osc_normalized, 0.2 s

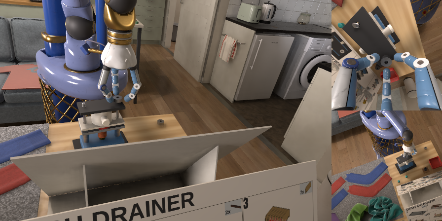R 489 -84 978, -1 0 -100, -17 99 0, 36, tips 0 -26 147, 23 13 147, -22 13 146. Base. Camera 980 -381 1285, -61 61 -52, 65 75 12

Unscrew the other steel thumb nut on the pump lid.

[-0.001, -0.001, 0.009, -0.009, -0.011, -0.704, 0.49, 0.000, 0.000, 0.000, 0.000, 0.000, 0.000, 0.000, 0.000, 0.000, 0.000, 0.000, 0.000]
